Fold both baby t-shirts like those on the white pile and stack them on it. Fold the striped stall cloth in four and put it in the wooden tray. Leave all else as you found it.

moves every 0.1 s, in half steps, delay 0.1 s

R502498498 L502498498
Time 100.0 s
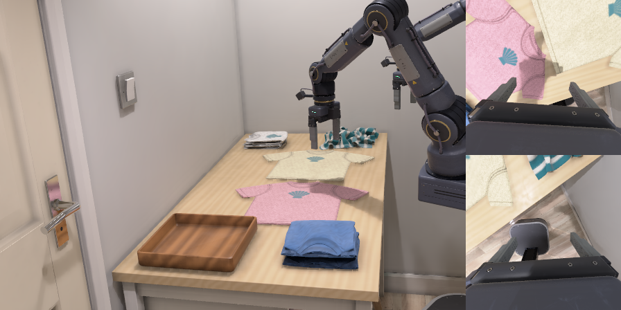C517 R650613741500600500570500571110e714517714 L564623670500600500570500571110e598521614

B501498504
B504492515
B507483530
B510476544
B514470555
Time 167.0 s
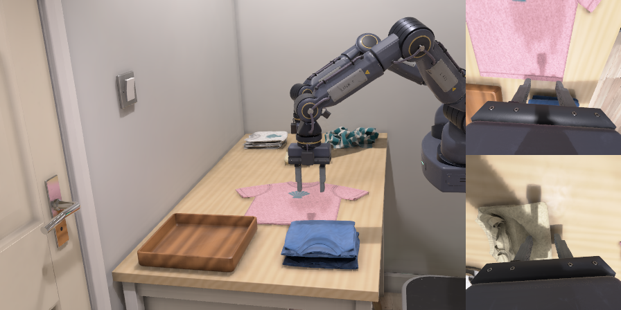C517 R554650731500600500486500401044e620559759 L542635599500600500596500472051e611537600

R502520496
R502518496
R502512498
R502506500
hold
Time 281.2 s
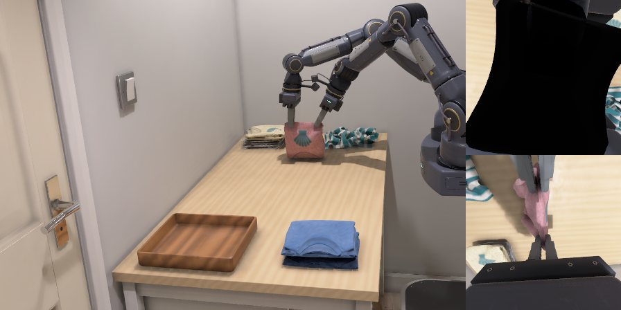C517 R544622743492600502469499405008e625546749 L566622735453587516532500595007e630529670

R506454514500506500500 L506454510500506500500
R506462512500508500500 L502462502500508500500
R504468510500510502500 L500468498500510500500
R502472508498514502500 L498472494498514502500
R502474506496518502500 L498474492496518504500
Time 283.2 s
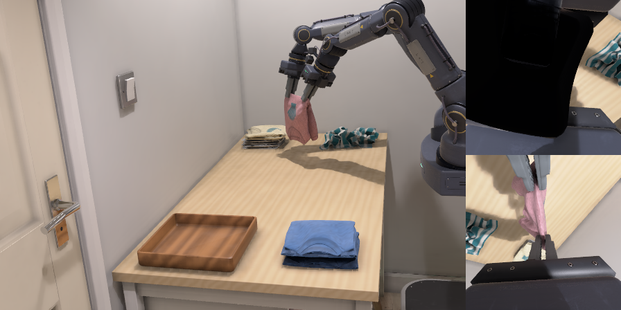C517 R544598751472596497414474457007e639533751 L555598729457583535587527542006e619523645

R490490502498522516500 L478490494496522516500
R490490502498522516500 L474490494498522516500
R490490502496520518500 L472492494498520518500
R488494502496520520500 L470492496496518520500
R486494502496520520500 L472492498496518520500
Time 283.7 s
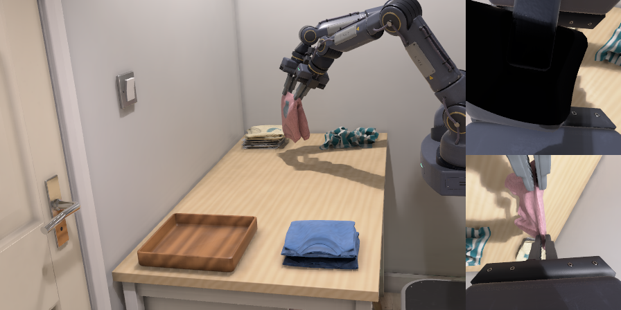C517 R541596752458591501412460476007e643529750 L548596728453578542588541523006e616524641

R484492502496518522500 L468494498498520522500
R484492502498518522500 L468496498496518522500
R484494504496518524500 L466494498496516522500
R484496502496516526500 L466494498498516524500
R486496502496514522500 L468496498498516522500
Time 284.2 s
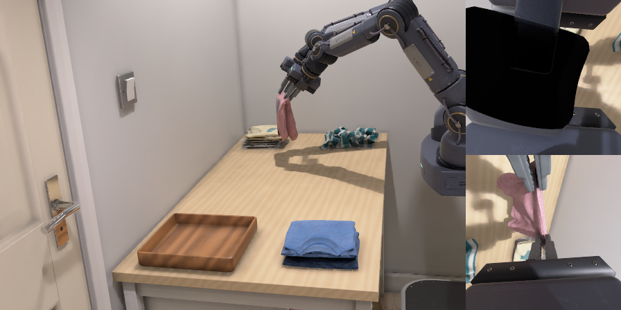C517 R536595753441581507419442493007e647526748 L539594728446569548581559506006e613526640

R488496502498512518500 L474498500496512518500
R490498502498510514500 L480498500498508514500
R496498500498506510500 L490498500500504508500
L498498498500502504500
R502498500
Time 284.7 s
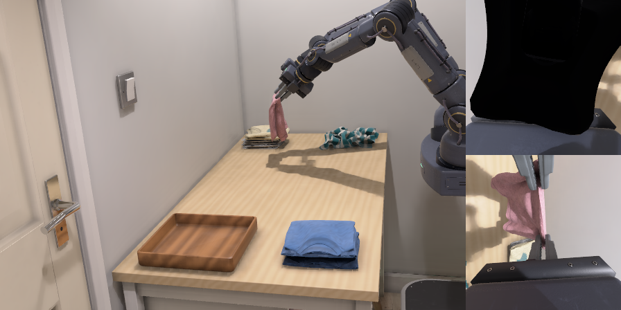C517 R533594753430571511429430502007e647524745 L532594728441562552571570497006e611527640

hold
hold
hold
hold
hold
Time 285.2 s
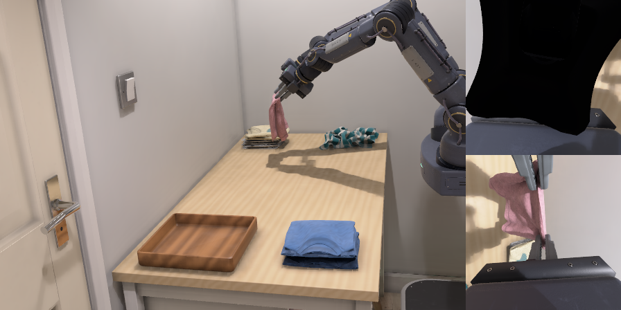C517 R533594753430570511429429502007e647524745 L532594728441561552571571497006e611527640

hold
hold
hold
hold
hold
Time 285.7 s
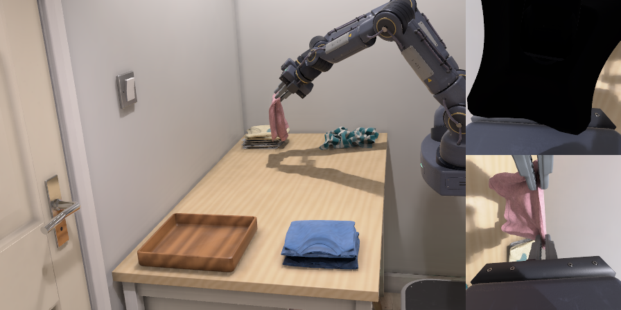C517 R533594753430571511429429502007e647524745 L532594728441561552571571497006e611527640

hold
hold
hold
B500499498
B500497495
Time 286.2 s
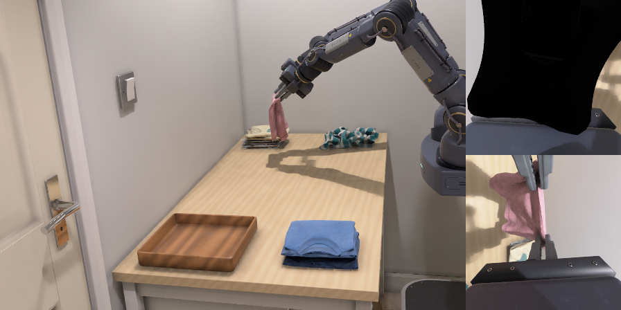C517 R533594753430571511429429502007e647524745 L532594728441561552571571497006e611527640

B501496493
B501495491
B501493488
B501492486
B502491485
